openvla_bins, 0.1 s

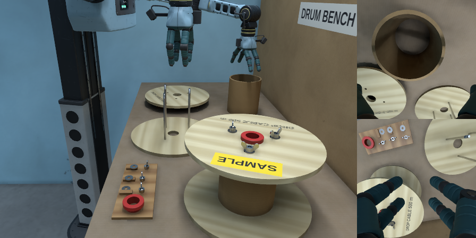R 6 -165 776, 0 92 40, 20 -39 90, 38, tips 19 -27 131, 19 27 131, -19 27 131, -19 -27 131. L 290 -227 1248, -1 92 40, 27 38 -88, 112, tips 19 89 117, 19 -88 117, -19 -88 117, -19 88 118. Base. Camera 1299, 0 -92 -40

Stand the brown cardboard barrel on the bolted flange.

128 128 128 128 128 128 87 128 128 128 128 128 128 128 128 128 128 128 128 130 130 132 128 128 128 255 128 128 128 128 128 128 128 128 128 128 128 128 128 128 128
